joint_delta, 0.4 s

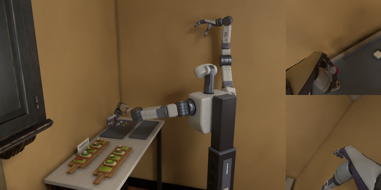R joints 148 19 -29 47 67 -102 11, 376 -179 867, 58 37 -72, 63 36 69, 96, tips 15 -12 123, 21 106 124, 4 106 125, -13 107 122, -28 104 102. L joints 72 45 -70 51 44 -67 63, 708 524 43, 0 0 -100, -62 -78 0, 13, tips 18 -27 106, 18 -65 108, 7 -45 64, -10 -40 58, -22 -41 52. Torso joints 694. Base. Camera -1286 1208 871, 86 -44 -25, -45 -89 -2

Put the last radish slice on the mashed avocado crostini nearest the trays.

R500500500501500500501500 L520628493724504321667487t500499499i501505498m500500500r500498499l500500500 B500500500
